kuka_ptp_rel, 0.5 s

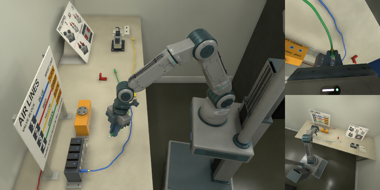R joints -26 25 0 101 16 37 -39, 552 280 123, 20 28 -94, -81 59 1, 14. Torso joints 480. Base. Camera 361 852 976, 8 -70 -71, -99 -15 4

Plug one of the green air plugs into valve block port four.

PTP_REL {A1 -17.57, A2 10.73, A3 -16.91, A4 -9.97, A5 -3.11, A6 -1.56, A7 39.33}
GRIP(0.5)
